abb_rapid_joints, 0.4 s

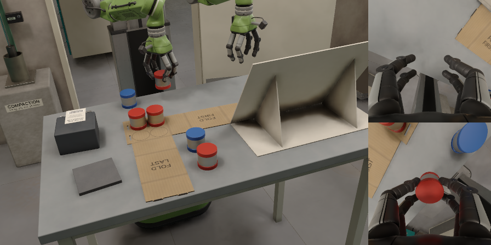R joints -29 -32 65 69 135 127 -52, 381 -31 99, 1 0 -100, -81 -59 -1, 35, tips 19 -25 146, 18 26 145, -18 26 146, -18 -26 146. L joints 10 -23 63 70 125 141 -129, 445 261 141, 0 0 -100, 43 -90 0, 57, tips 19 36 146, 18 -36 146, -18 -37 146, -18 37 146. Torso joints 848. Base. Camera 1580 -306 635, -82 24 -52, 32 95 -8
T_ROB_R: MoveAbsJ [-29.2,-31.8,65.2,69.0,134.5,127.2,-52.1], vmax, fine, tool0;
T_ROB_R: g_MoveTo 35.0;
T_ROB_R: Set_thumb [19.0,-25.4,145.7];
T_ROB_R: Set_index [18.4,25.6,145.4];
T_ROB_R: Set_middle [-18.4,26.5,145.7];
T_ROB_R: Set_ring [-18.4,-26.3,145.6];
T_ROB_L: MoveAbsJ [9.8,-23.4,63.5,69.6,125.1,141.1,-128.9], vmax, fine, tool0;
T_ROB_L: g_MoveTo 56.8;
T_ROB_L: Set_thumb [18.7,36.3,146.1];
T_ROB_L: Set_index [18.4,-36.5,146.4];
T_ROB_L: Set_middle [-18.4,-36.9,146.3];
T_ROB_L: Set_ring [-18.4,36.8,146.1];
Set_torso [847.5];
Set_base [0.0,0.0,0.0];

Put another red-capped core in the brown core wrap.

T_ROB_R: MoveAbsJ [-17.7,-23.1,72.5,55.5,131.2,132.6,-80.6], vmax, fine, tool0;
T_ROB_R: g_MoveTo 20.2;
T_ROB_R: Set_thumb [18.7,-17.4,143.6];
T_ROB_R: Set_index [18.4,13.4,141.7];
T_ROB_R: Set_middle [-18.4,13.3,141.8];
T_ROB_R: Set_ring [-18.4,-13.5,141.9];
T_ROB_L: g_MoveTo 56.7;
T_ROB_L: Set_thumb [18.7,36.7,146.1];
T_ROB_L: Set_index [18.4,-36.7,146.4];
T_ROB_L: Set_middle [-18.4,-37.7,146.2];
T_ROB_L: Set_ring [-18.4,37.8,146.1];
Set_base [0.1,0.0,0.0];
